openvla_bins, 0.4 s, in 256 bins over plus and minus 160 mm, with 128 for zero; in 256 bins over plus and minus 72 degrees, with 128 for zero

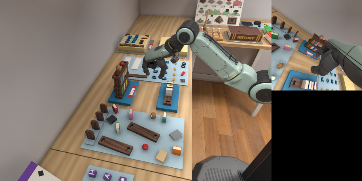R 87 -78 836, 7 67 74, -89 -29 35, 27, tips 19 24 148, 19 88 150, 8 53 89, -13 49 80. Camera 690, -3 -75 -66

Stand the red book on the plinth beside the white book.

41 143 106 124 147 150 59 128 128 128 128 128 128 128 128 128 128 128 128
